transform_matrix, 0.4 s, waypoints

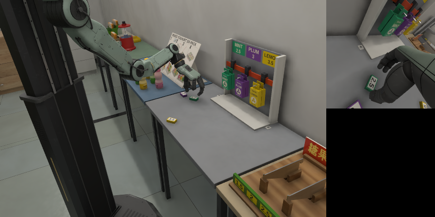R 261 606 59, 0 0 -100, 99 -16 0, 67, tips 20 13 149, 31 99 150, 8 99 150, -13 48 79. Base. Camera 808 -652 715, -45 75 -48, 88 47 -10
matrix: 0.156 0.988 0.000 0.261 0.988 -0.156 0.004 0.606 0.004 -0.001 -1.000 0.059; gripper: 0.067; thumb: 0.020 0.013 0.149; index: 0.031 0.099 0.150; middle: 0.008 0.099 0.150; ring: -0.013 0.048 0.079
base: 0.000 0.000 0.000

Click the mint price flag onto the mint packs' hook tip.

matrix: 0.156 0.988 0.001 0.261 0.988 -0.156 0.003 0.606 0.003 0.001 -1.000 0.049; index: 0.031 0.098 0.150
